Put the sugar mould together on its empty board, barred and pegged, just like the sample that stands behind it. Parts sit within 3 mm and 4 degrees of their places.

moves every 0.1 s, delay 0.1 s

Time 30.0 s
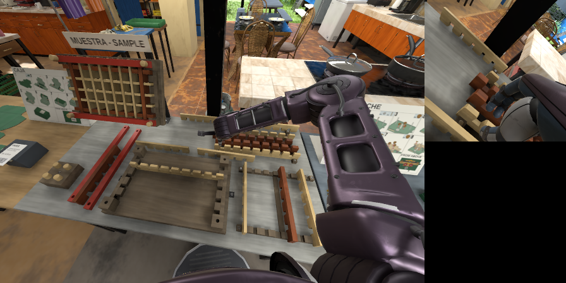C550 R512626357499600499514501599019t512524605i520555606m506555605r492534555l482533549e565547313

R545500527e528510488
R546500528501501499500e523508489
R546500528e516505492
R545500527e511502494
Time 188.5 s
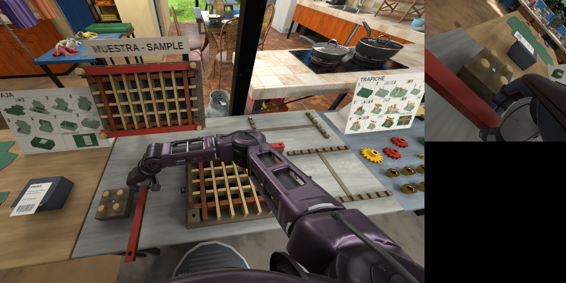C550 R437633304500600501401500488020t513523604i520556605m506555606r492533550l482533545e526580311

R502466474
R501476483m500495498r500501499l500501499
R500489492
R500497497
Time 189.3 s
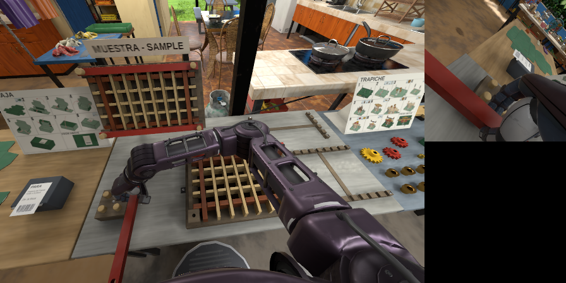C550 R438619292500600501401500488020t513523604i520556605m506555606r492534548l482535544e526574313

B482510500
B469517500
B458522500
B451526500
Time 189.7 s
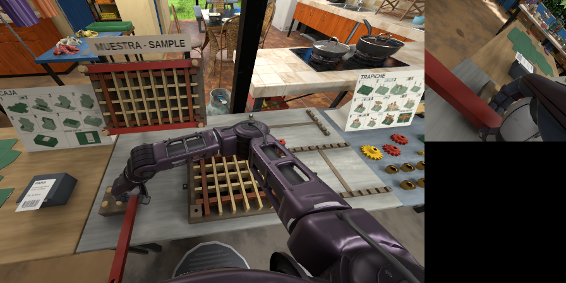C550 R438619291500600500401500488020t513523604i520556605m506555606r491535548l482535543e524574310

B446529499
B447529499
B450527500
B457524500
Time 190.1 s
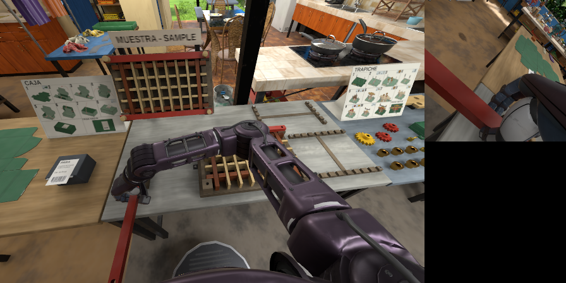C550 R438619292500600501401500488020t513523604i520556605m506555606r491535548l482535543e526574314

B465519500
B476513500
hold
hold
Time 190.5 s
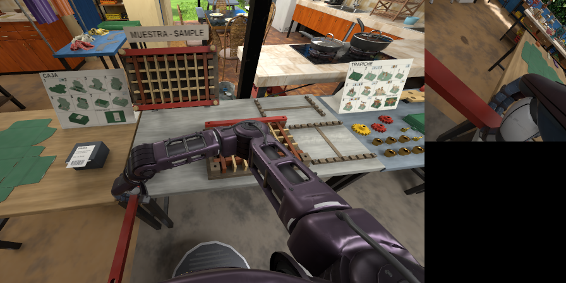C550 R439619293500600501401500488020t513523604i520556605m506555606r491535548l482535543e526574315

hold
hold
hold
hold
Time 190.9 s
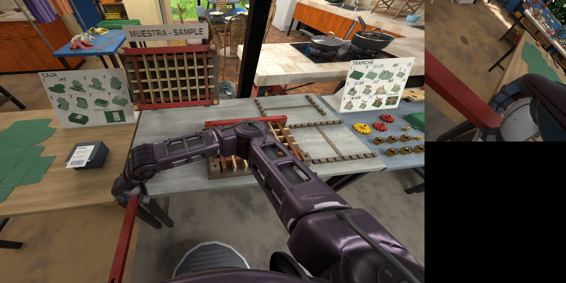C550 R438619292500600500401500488020t513523604i520556605m506555606r491535548l482535543e525574313

hold
hold
R512500504500505500500
R524499508500510500500
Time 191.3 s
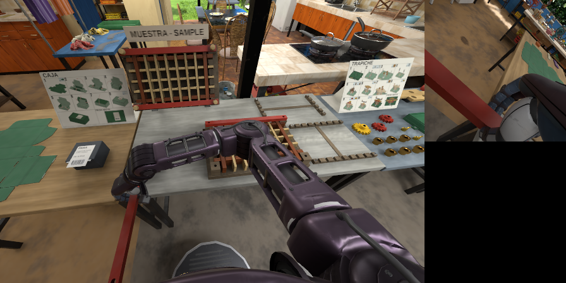C550 R439619292500600500401500488020t513523604i520556605m506555606r491535548l482535543e527574314

R537499513500514500500
R544499515500517500500
R548500517500519500500
R548499517500519500500
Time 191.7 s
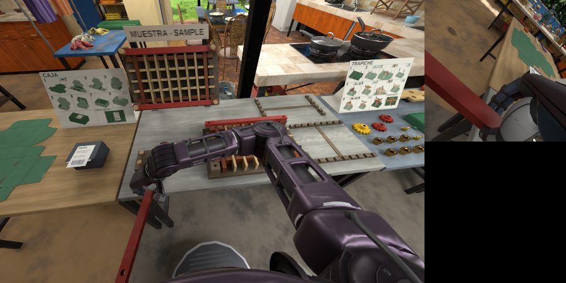C550 R452619297500600500400500506020t513523604i520556605m506555606r491535548l482535543e540576314

R548500517500519499500
R548500517500519499500
R547500517500519500500
R547499517500519500500e546495484
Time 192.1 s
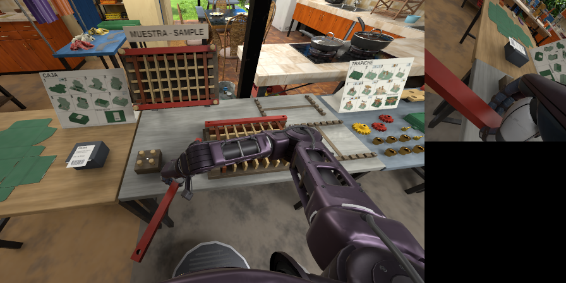C550 R472619305500600500406500534020t513523604i520556605m506555606r491535548l482535543e560577311

R547499517500519499500e544492483
R547500517500518499500
R547500517500518499500
R547499517500519499500
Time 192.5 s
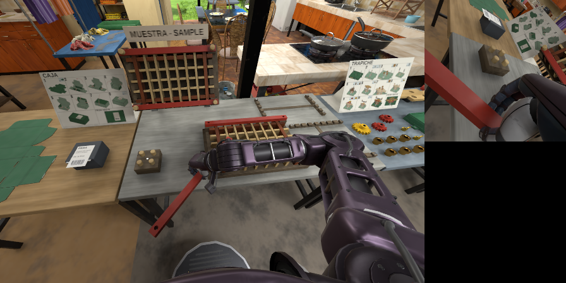C550 R492619312499600500418499557020t513523604i520556605m506555606r491535548l482535543e579575303

R547499517500519500500
R546500517500519500500
R547500517500519499500
R547499518500519499500
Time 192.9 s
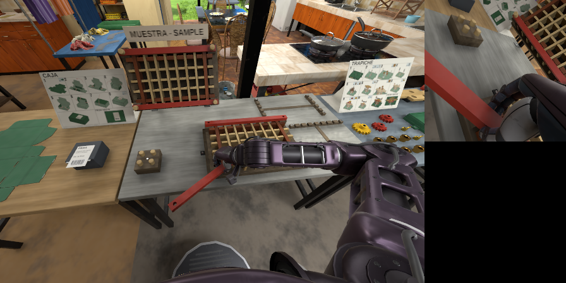C550 R512619320499600500437499578020t513523604i520556605m506555606r491535548l482535543e594572292

R548499518500519500500e524484473
R548499518500519500500
R547499517500519500500
R546501517500519499500
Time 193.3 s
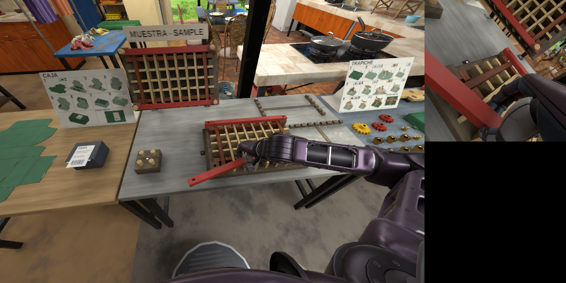C550 R535619329499600500464500593020t513523604i520556605m506555606r491535548l482535543e606566278

R540504515500517499500
R533508512500515499500
R521515507500509500500
R511520504
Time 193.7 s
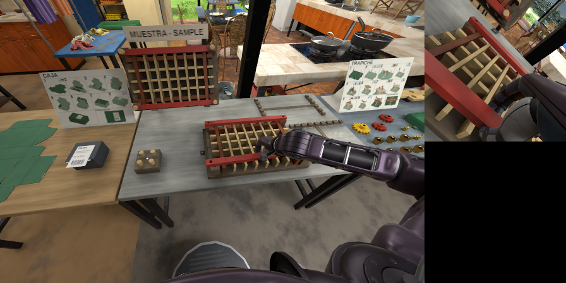C550 R551621334500600500486500599020t513523604i520556605m506555606r491535548l482535543e609564273

R503514501
R499505500501500499500
hold
hold
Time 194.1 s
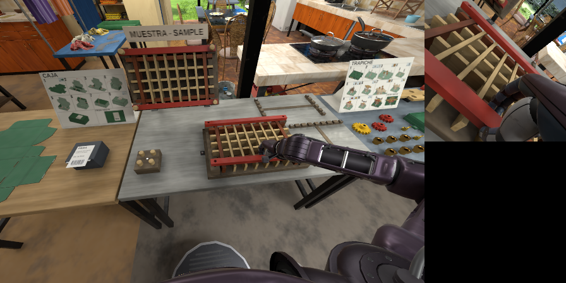C550 R553626335500600500487500599020t513523604i520556605m506555606r491535548l482535543e609565273

hold
hold
hold
hold
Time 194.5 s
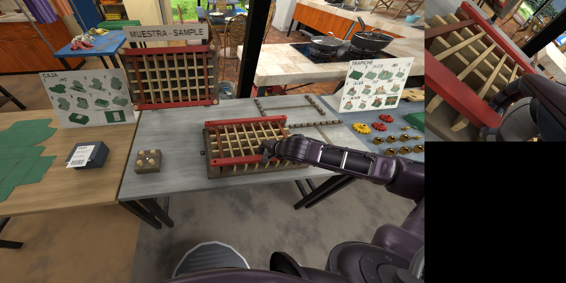C550 R552626335500600500487500599020t513523604i520556605m506555606r491535548l482535543e609566273

R498499500
hold
hold
hold
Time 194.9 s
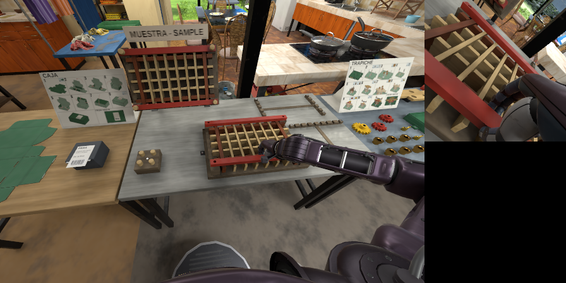C550 R552626335500600500487500599020t513523604i520556605m506555606r491535548l482535543e609566273

R500501500
R500502500500499500500
R500503500
R500503500
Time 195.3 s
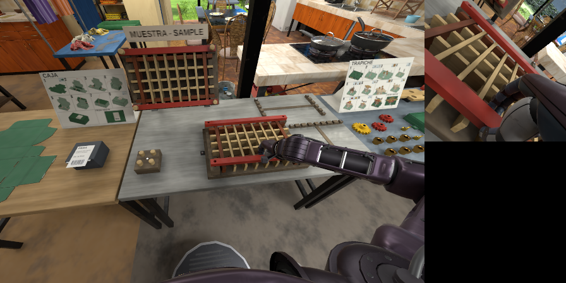C550 R552627335500600500486500599020t513523604i520556605m506555606r491535548l482535543e609566273

R499504499
R498504499
R499503499
R499501500
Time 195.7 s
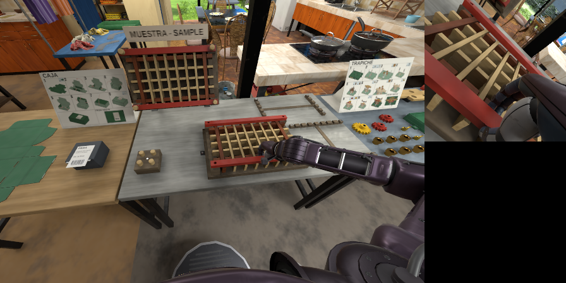C550 R552629335500600500486500599020t513523604i520556605m506555606r491535548l482535543e609566273

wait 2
Rt500504499i500499500m499498499
R499501500t500501500i500501500m500500501
R499502500t500498500i500502500m500502500
Rt500496500i500504500m501504500
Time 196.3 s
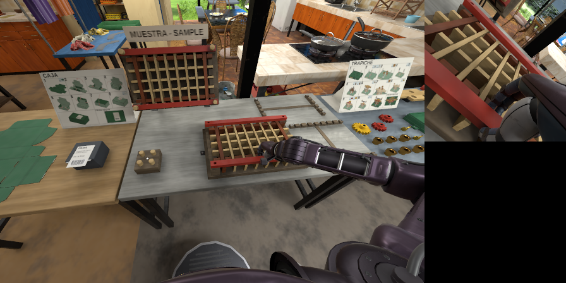C550 R553629336500600500486500599022t513521605i520557605m506556606r491535548l482535543e609567274

Rt500494500i500506500m500507499r500500501l500500501
R499497499i500504500r500500503l500498502
R499486499t500498500r500499503l500498505
R497475500500499500500i500501500m500501500r501498503l500500503
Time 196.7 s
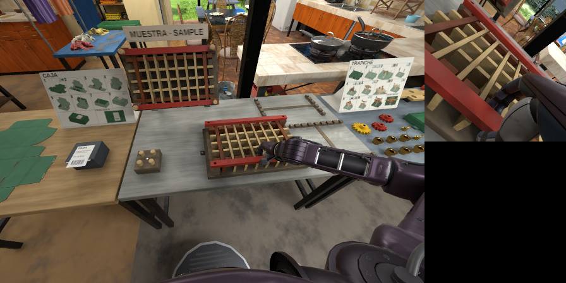C550 R552629335500600500486500599033t513516605i520561605m506562605r491535550l482534545e609567273

R482474502500497500500r500498503l500500502
R466480503500494500500l500500501e489500521
R452488505500491500500r500500502l500500501
R447496507500490500500l500500501
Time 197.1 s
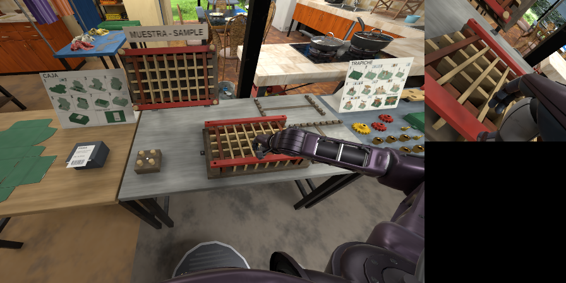C550 R543619337500600501480499598033t513516605i520562605m506563605r492533553l482533548e607566277

R445500506500490500500l501500501
R445500506500490500500r500501502l501499502
R445500506500489500500l500500501e465508534
R444500506500489500500l500500501
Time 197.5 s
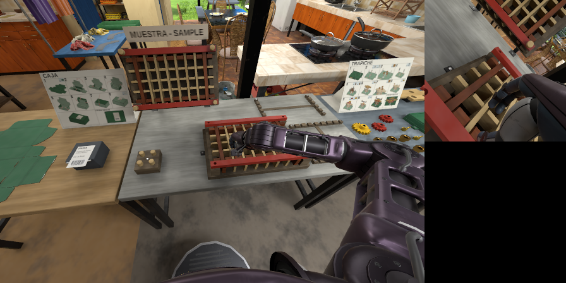C550 R518619339500600500464500593033t513516605i520562605m506563605r492534555l482533550e591572296

R444500505500489500500
R444501505500490500500
R445500506501490500500
R444500505501490500500
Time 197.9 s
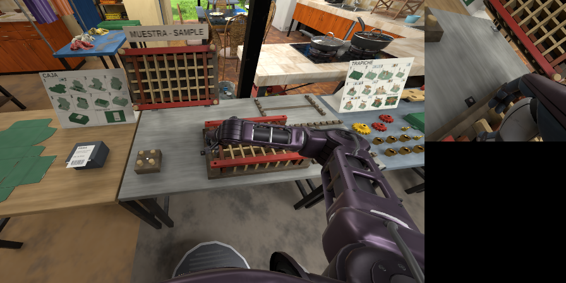C550 R498620342500600499452501588033t513516605i520562605m506563605r492534556l482533550e578574304

R444500505501489501500e455501518
R445500505500490501500
R445500506500490501500
R445500505501490500500
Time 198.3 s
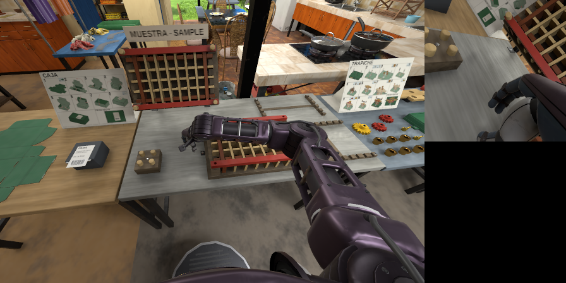C550 R476620344500600500440500580033t513516605i520562605m506563605r492534556l482533550e559575312

R445500505501489500500
R444500505500489500500
R445500506500490501500e448494500
R446501506501490501500
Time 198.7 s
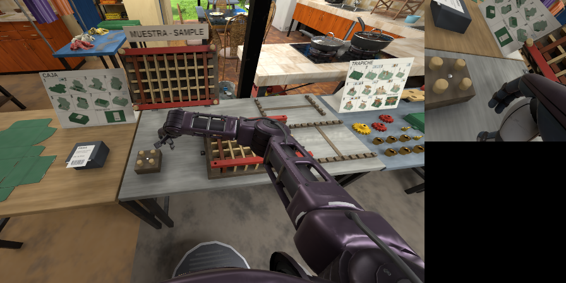C550 R453620347501600499428501570033t513516605i520562605m506563605r492534556l482533550e538575315

R453507505501491501500
R462514503501493501500
R477522502501496501500
R490524501
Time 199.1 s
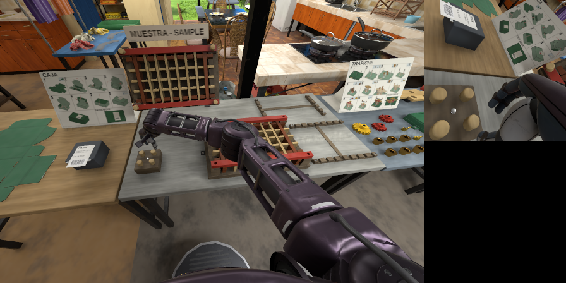C550 R435624349500600499420501561033t513516605i520562605m506563605r492534556l482533550e518574311

R498517500
hold
hold
hold
